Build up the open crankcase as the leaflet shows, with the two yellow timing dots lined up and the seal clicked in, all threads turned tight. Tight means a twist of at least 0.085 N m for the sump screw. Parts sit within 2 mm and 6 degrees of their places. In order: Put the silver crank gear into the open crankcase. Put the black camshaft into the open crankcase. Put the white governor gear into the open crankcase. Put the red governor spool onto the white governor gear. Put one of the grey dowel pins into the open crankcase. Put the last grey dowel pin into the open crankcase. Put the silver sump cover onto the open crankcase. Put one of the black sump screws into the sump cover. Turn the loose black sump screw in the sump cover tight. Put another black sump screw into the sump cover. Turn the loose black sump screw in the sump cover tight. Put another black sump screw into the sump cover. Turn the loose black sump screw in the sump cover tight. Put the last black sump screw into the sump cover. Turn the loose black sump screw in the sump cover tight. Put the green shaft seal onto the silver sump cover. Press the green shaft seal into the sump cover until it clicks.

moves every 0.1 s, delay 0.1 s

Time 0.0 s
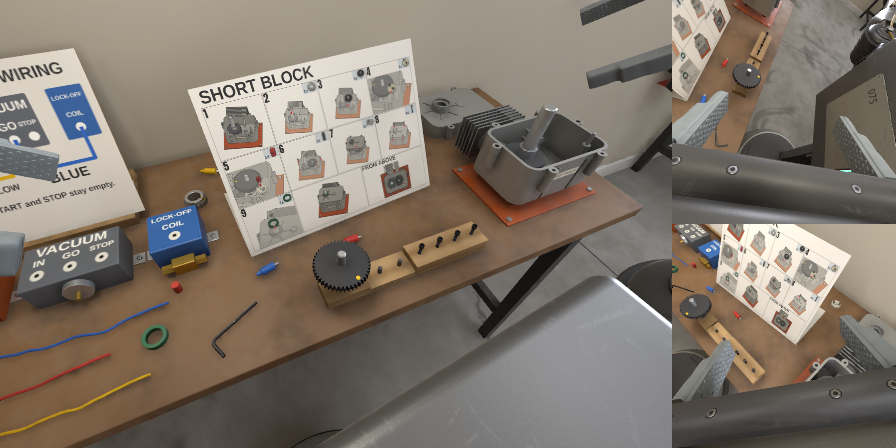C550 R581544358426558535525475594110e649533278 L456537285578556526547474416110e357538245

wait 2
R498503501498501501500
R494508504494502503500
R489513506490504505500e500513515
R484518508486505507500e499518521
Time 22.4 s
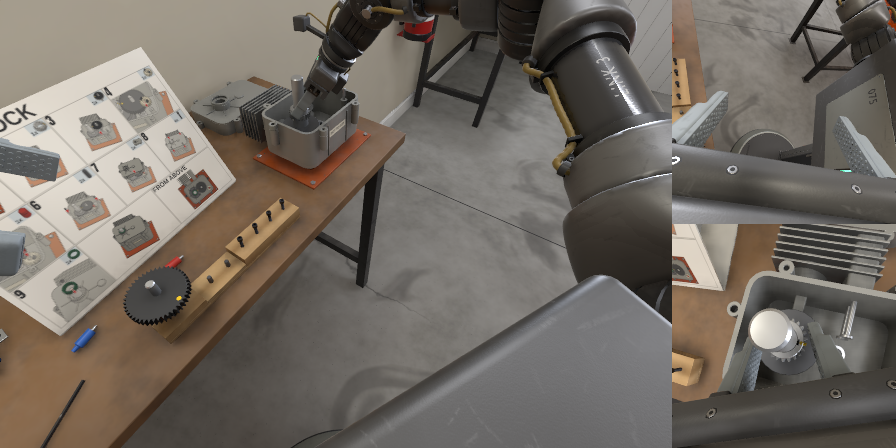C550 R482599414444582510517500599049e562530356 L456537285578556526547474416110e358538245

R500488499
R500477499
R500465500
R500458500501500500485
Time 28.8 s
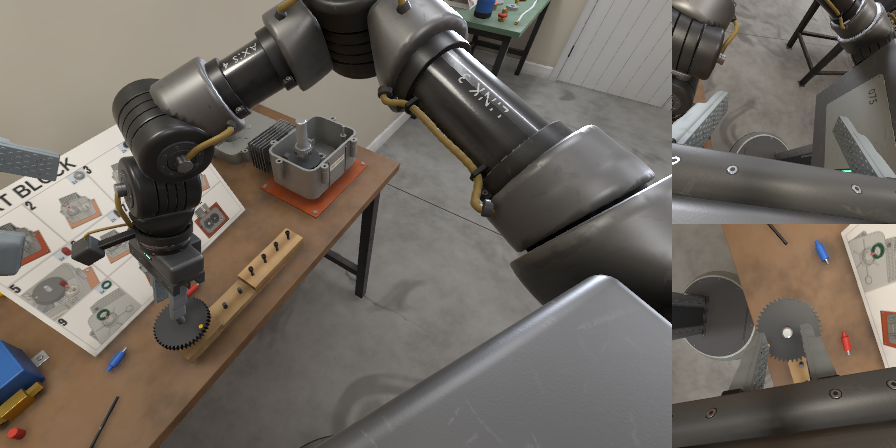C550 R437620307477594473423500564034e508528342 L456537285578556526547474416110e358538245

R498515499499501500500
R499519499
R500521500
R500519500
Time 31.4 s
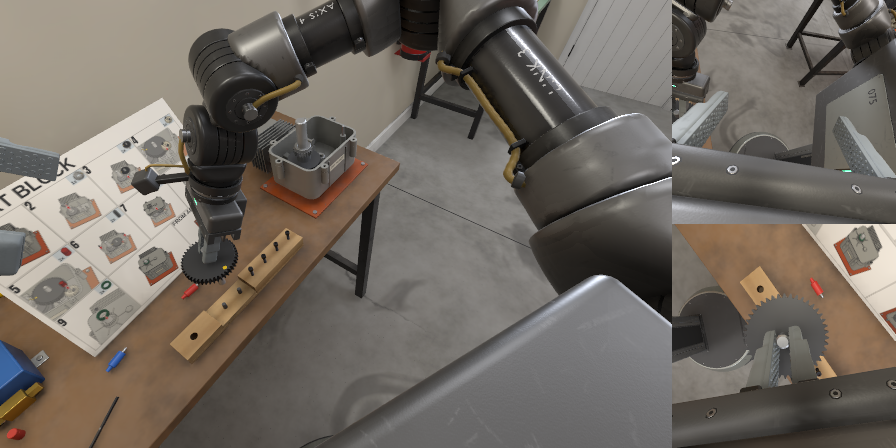C550 R451612329468593483451500587013e528524350 L456537285578556526547474416110e357538245

R526481548500521500500
R526482548500521500500
R526481548500521500500
R526480547500521500500
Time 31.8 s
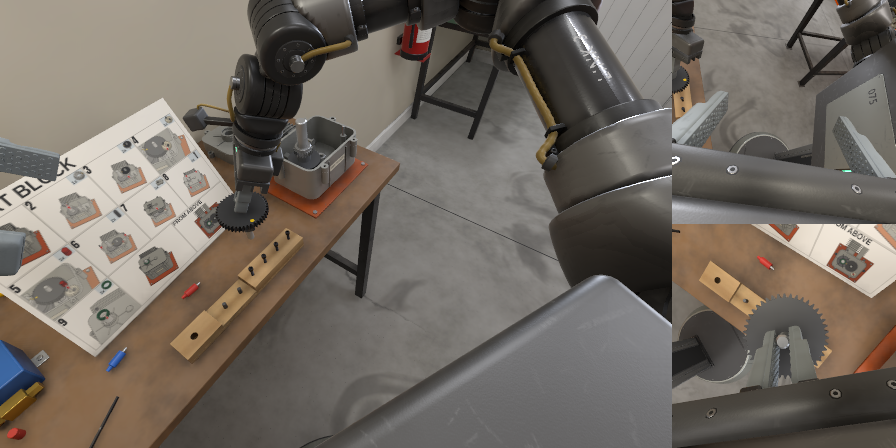C550 R462605350464593493481500598013e545521353 L456537285578556526547474416110e358538245

R527480547500520500500e526490498
R529481547500519500500e524490497
R531481545500519500500
R532482544500518500500
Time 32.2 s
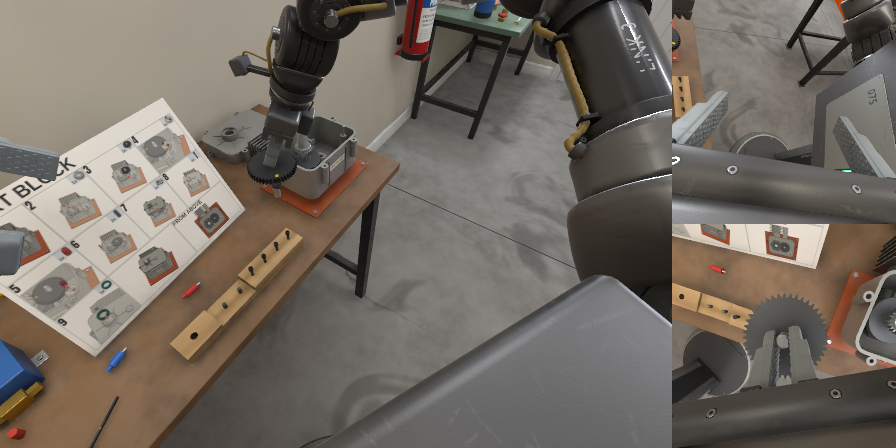C550 R474596370464593503511501599013e557518353 L456537285578556526547474416110e358538245

R533483544500518500500
R533484545500518500500
R532485546501519500500
R529487548501521499500
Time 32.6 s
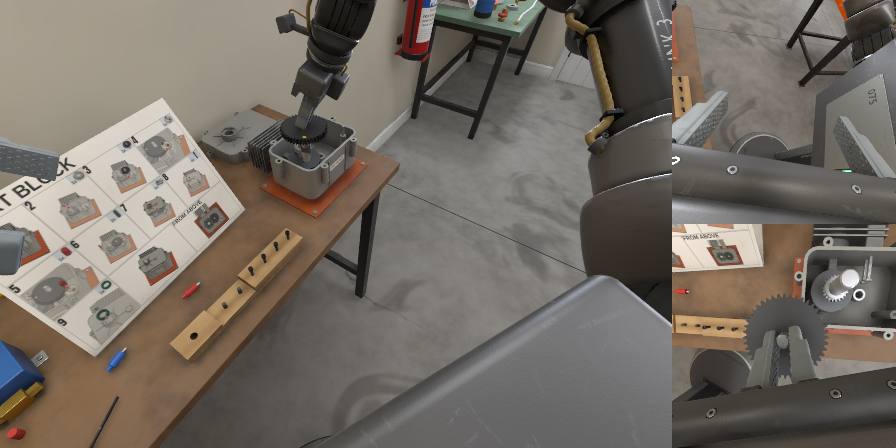C550 R488590390466593512537501593013e566516352 L456537285578556526547474416110e357538245

R524491551500524499500
R513497553500526500500
R501504555500528500500
R491514549501527500500
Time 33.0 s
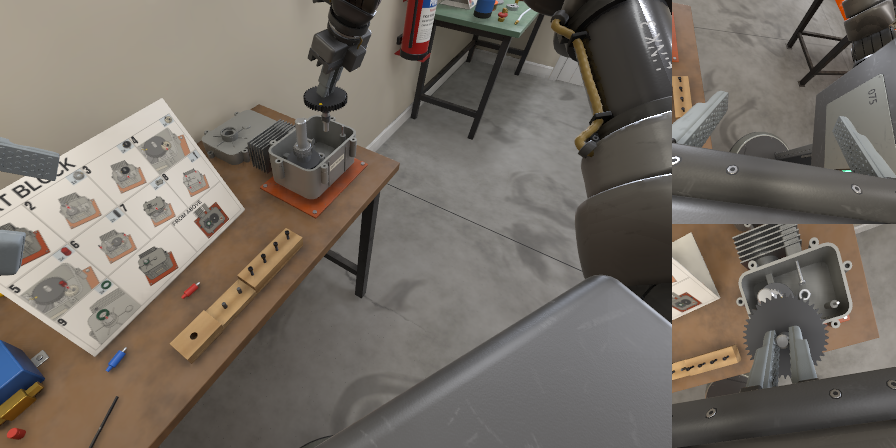C550 R497587412473593523568502573013e562517352 L456537285578557526547474416110e357538245

R485522540501522500500
R487524526501515500500
R492520512501508499500
R497513503
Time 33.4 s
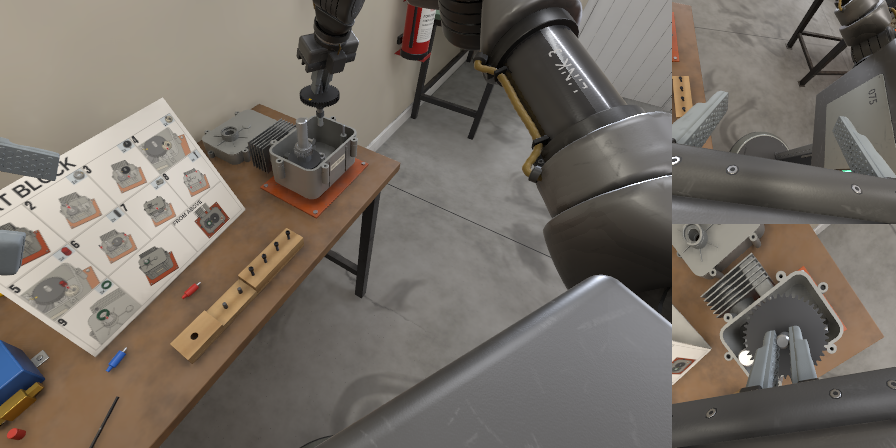C550 R493596427481593530586502550013e543526354 L456537285578556526547474416110e358538245

hold
R499501499
hold
hold
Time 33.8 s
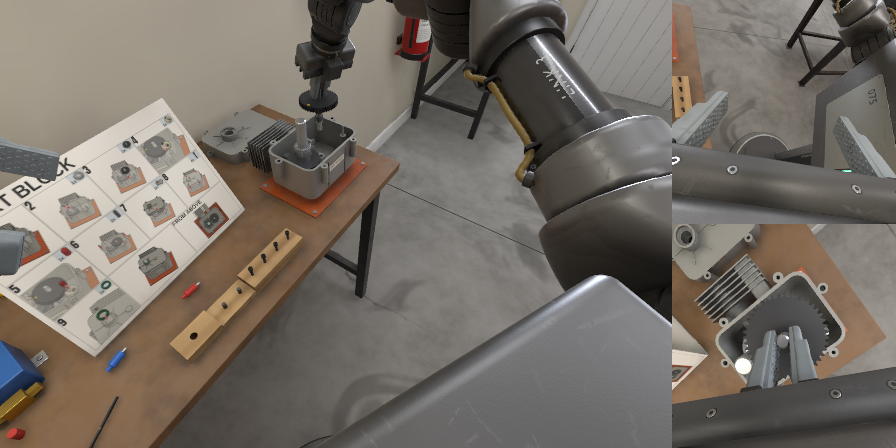C550 R492599428482593531587501550013e540529355 L456537285578557526547474416110e357538245

hold
hold
R500498498
hold
hold
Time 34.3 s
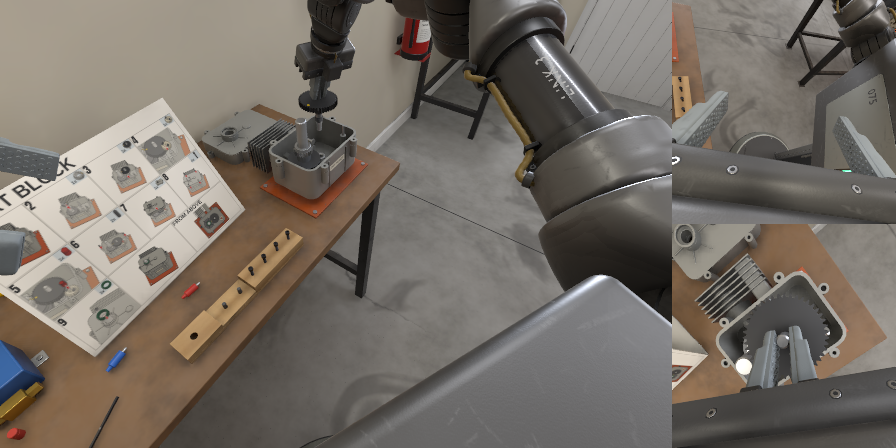C550 R492599428482593531587501550013e540529354 L456537285578557526547474416110e357538245

hold
R501505500500501501500
R501512500
R501522500
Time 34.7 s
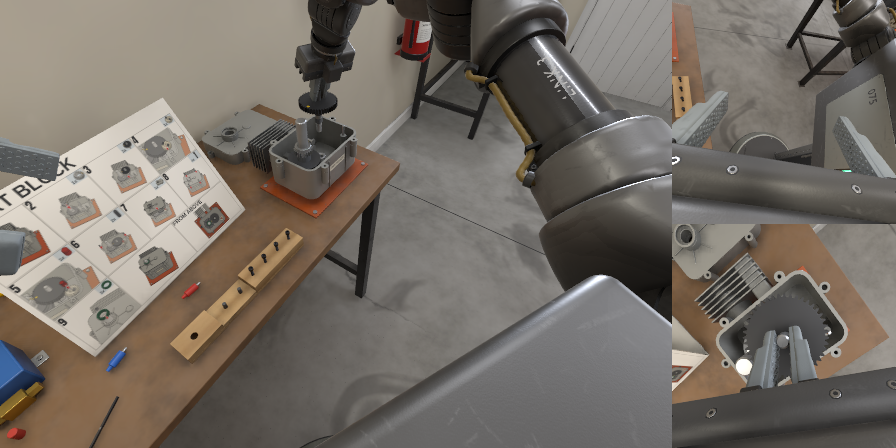C550 R492600428481593531587501549013e540529355 L456537285578556526547474416110e358538245

R500530499
R500533499
R500531500
R500522500
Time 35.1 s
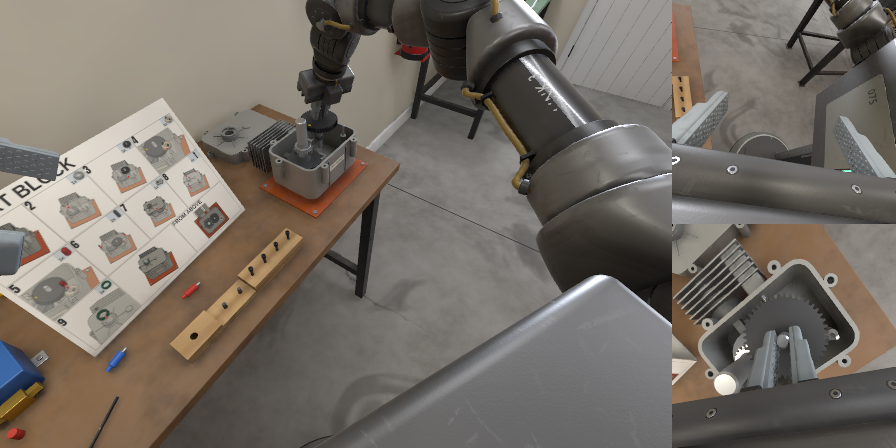C550 R492613427481593531587501549013e542536356 L456537285578557526547474416110e358538245

R500514499
R500510499
R500510499
R500510500
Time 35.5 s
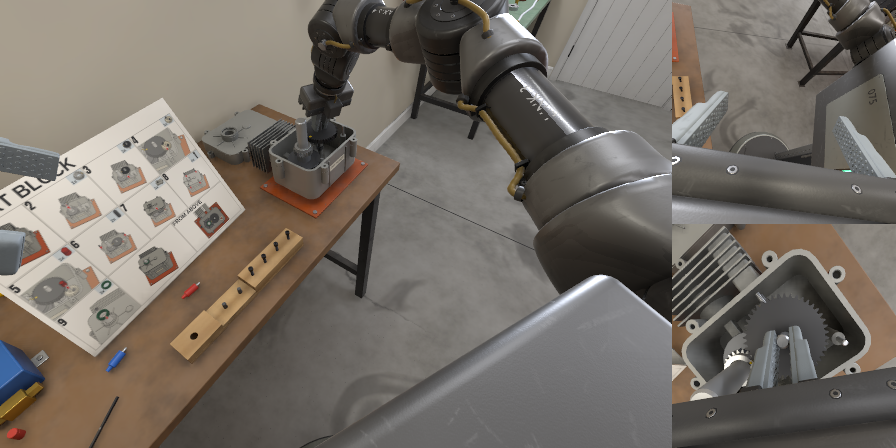C550 R492620428481593531587501549013e541541357 L456537285578557526547474416110e358538245

R500508500
R500504499
hold
hold
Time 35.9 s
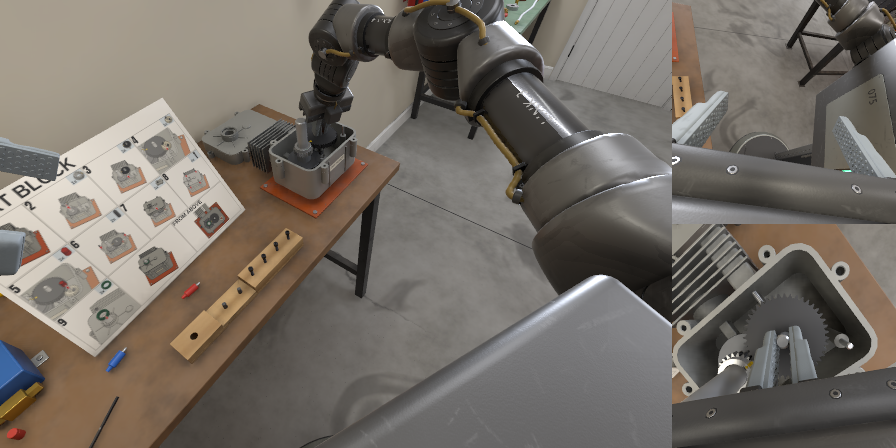C550 R492623428481593531587501549013e541543357 L456537285578557526547474416110e358538245

R500500500
hold
hold
R500501500500500500513
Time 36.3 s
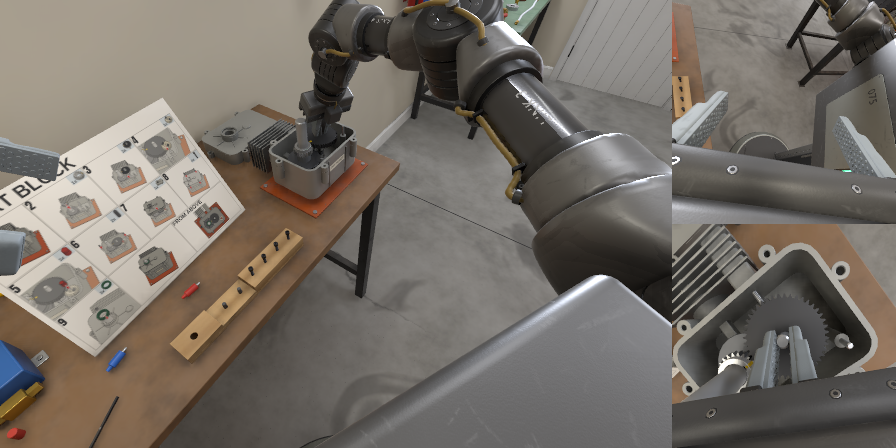C550 R492623428481593531587501549013e541543357 L456537285578556526547474416110e358538245

hold
hold
hold
R500498499
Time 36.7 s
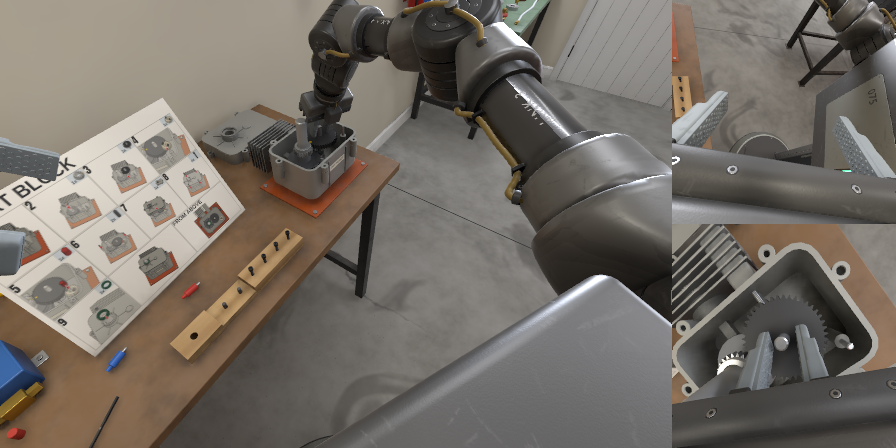C550 R492623428481593531587501549026e541544357 L456537285578557526547474416110e358538245

R500492499
R501484501501500500529
R505473504502498498500
R510463505503495496500e504471496
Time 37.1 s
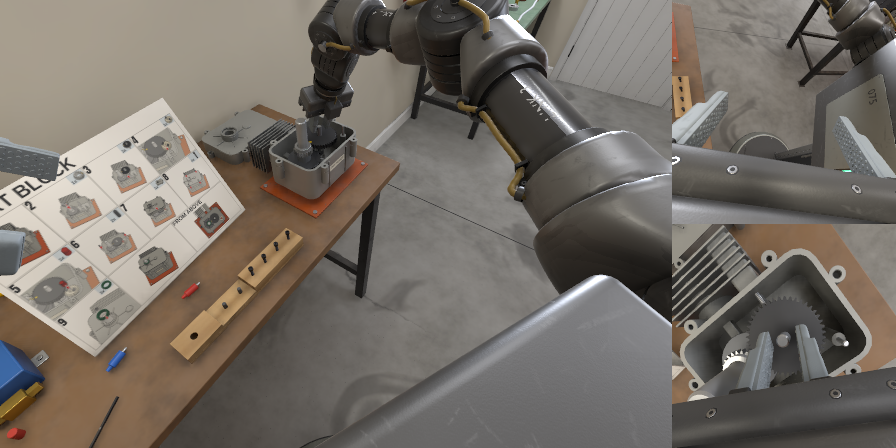C550 R493619428481593532587501549027e542541357 L456537285578556526547474416110e358538245

R519458502506488493500e517463496
R528457495508482489500e531464496
R531462476507478488500e547468495
R530468457505475488500e554466491
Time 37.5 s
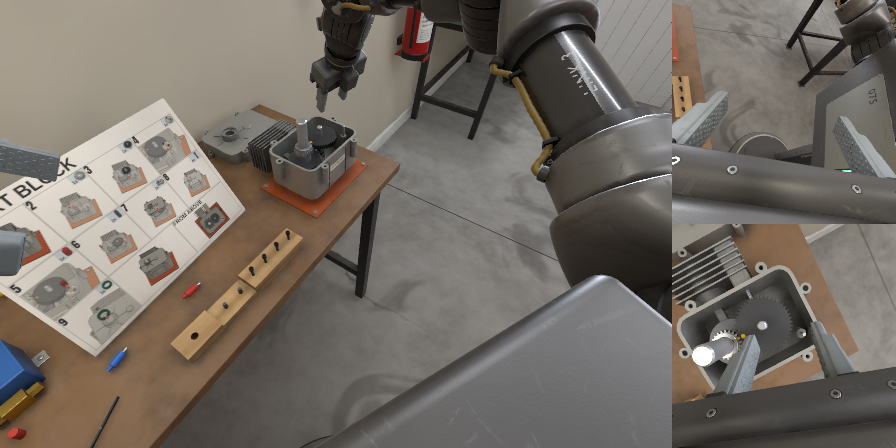C550 R502601427486592537574485565055e549528356 L456538285578556526547474416110e358538245

R530471446504473487500
R530472444502474487500
R530471445501474488500
R530472448500474488500
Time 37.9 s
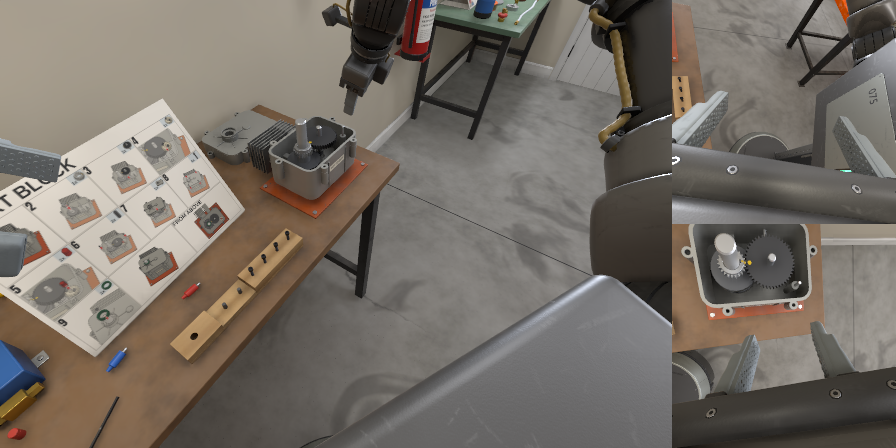C550 R514589404488592537540470587055e572514350 L456538285578556526547474416110e357538245

R526477454499477489500
R521483461499481491500
R513493473499487494500e514491489
R506501484499493496500
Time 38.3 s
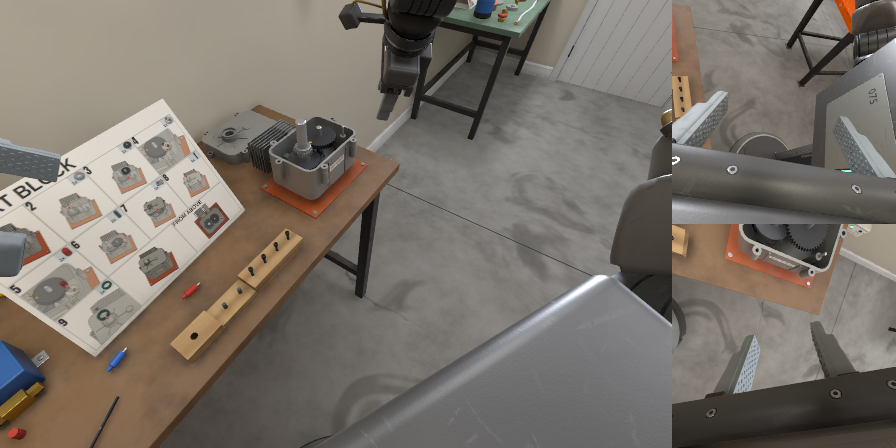C550 R525580386490593535506466594055e587506342 L456538285578556526547474416110e357538245

R502504493
R500502499499499500500
R500501500
hold
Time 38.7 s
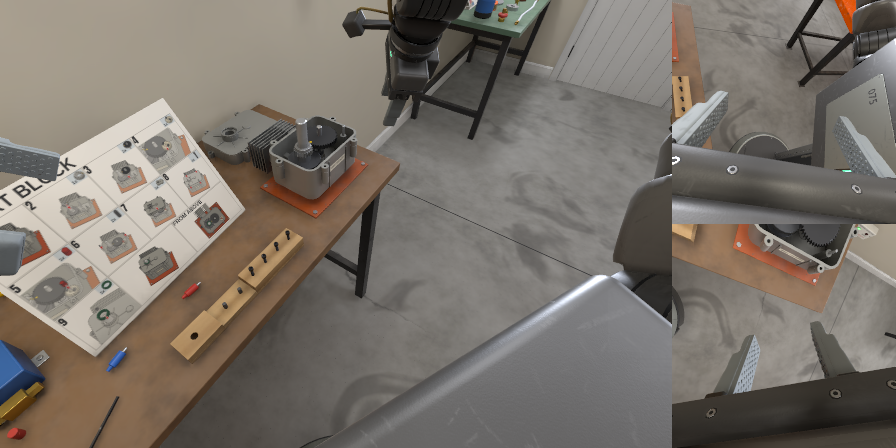C550 R526580383490594534501466594055e589505340 L456537285578556526547474416110e358538245

hold
B503500507
B509500519
R498500501 L498500501 B515500533
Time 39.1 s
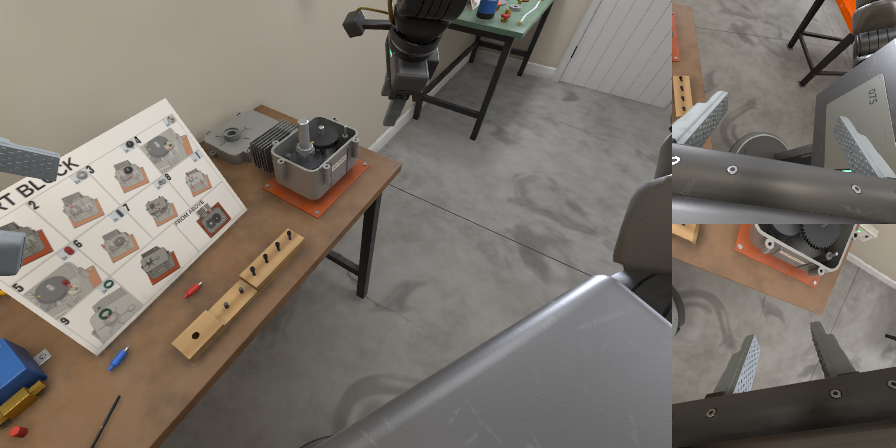C550 R526580383490594534501466594055e589505340 L456537285578557526547474416110e357538247

B520501545
R496501502 L496501501 B525501555
R497500500 B530502564
B532502569
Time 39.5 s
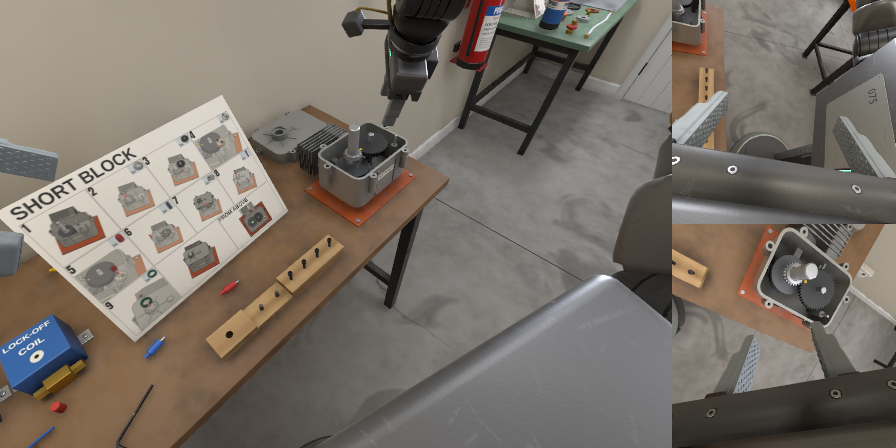C550 R525580383490594533501467594055e592505337 L456537285578557526547474416110e359538247

B533502573
B533502573
R500499499 B534502574
R499499499 B532502569
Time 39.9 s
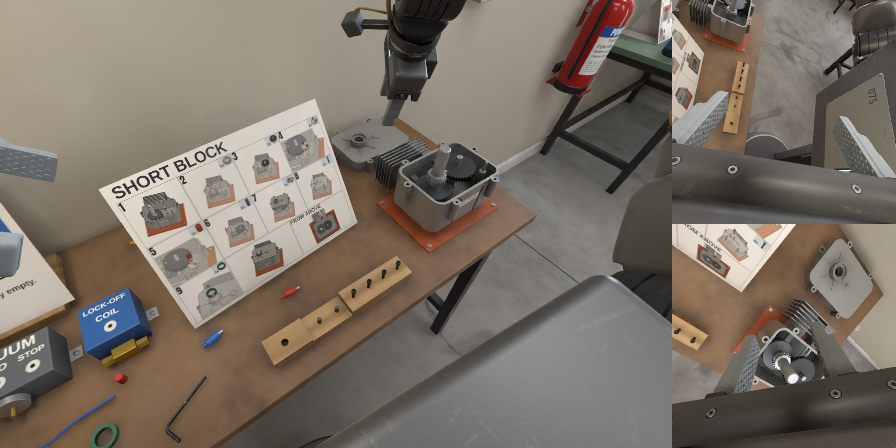C550 R525580383490594533501467594055e592505337 L456537285578557526547474416110e359538247

B529502563
B524502553
R502499498500500500500 B519501542
R503499498 B513501528
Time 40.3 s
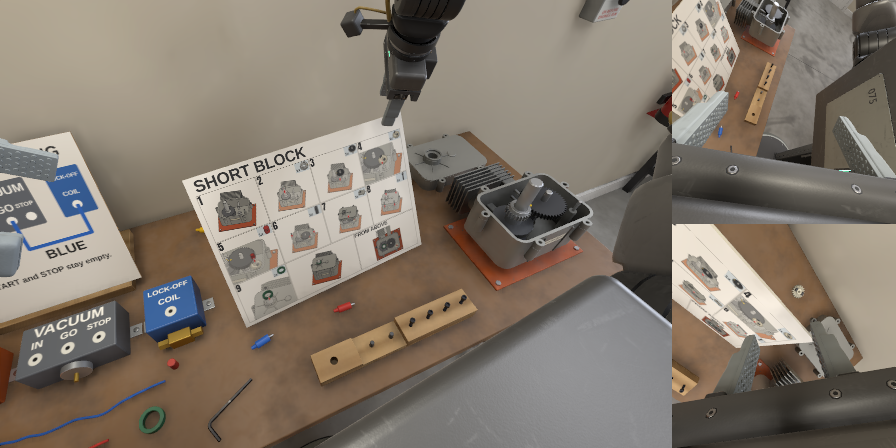C550 R525580383491594533501467594055e591505338 L456538285578556526547474416110e359538246

R504499498 B508501516
R504499499 L503499499
hold
hold
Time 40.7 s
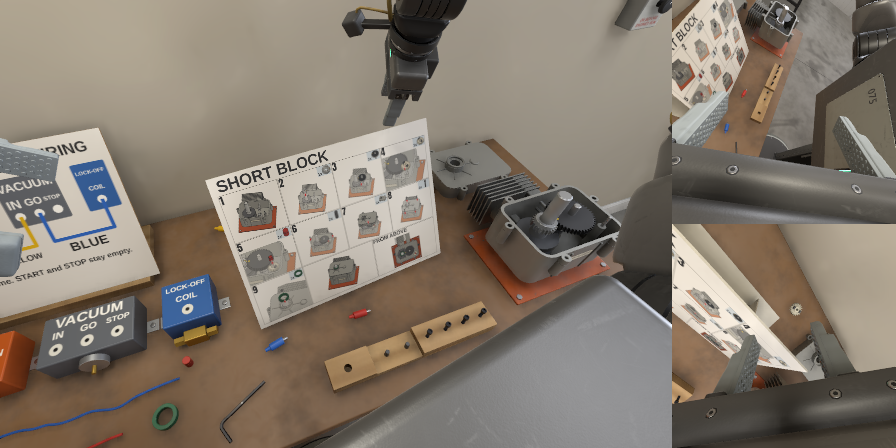C550 R526580383491594533501467594055e589505340 L456537285578556526547474416110e358538245

hold
hold
hold
hold
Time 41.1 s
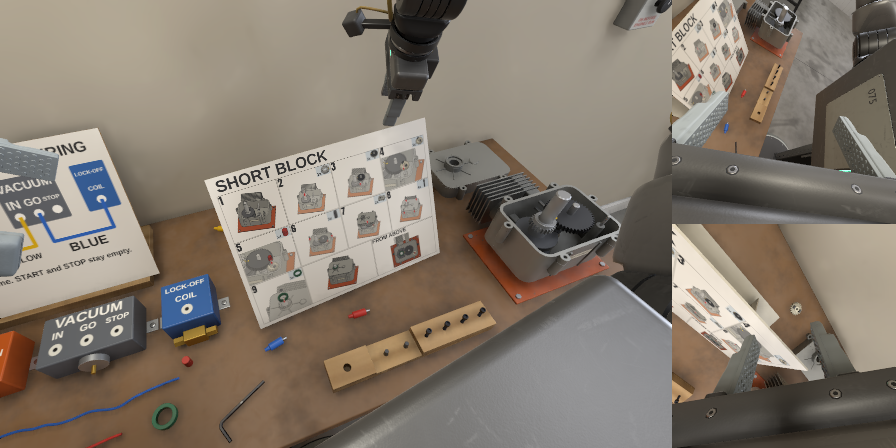C550 R526580383491594533501467594055e589505341 L456537285578556526547474416110e358538245

L501500500
hold
hold
R503495504 B500500500
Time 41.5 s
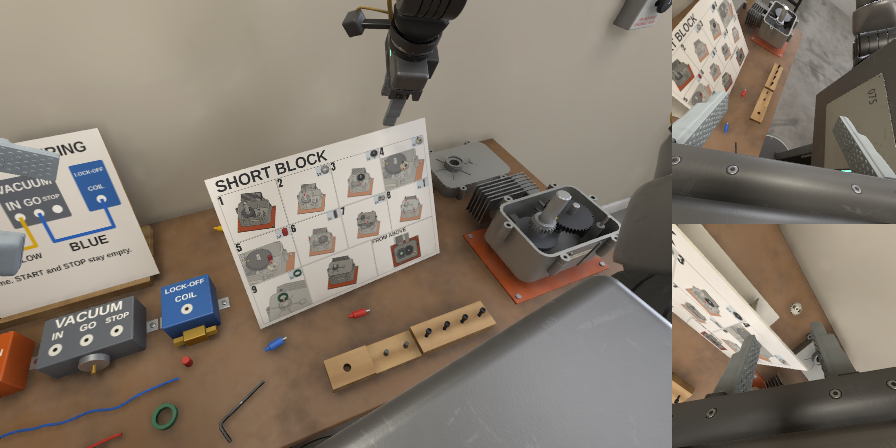C550 R526580383490594533501467594055e589505341 L456537285578557526547474416110e357538245

R507491510501501499500
R516491523501503499500
R525494536502503498500
R531501548503504498500
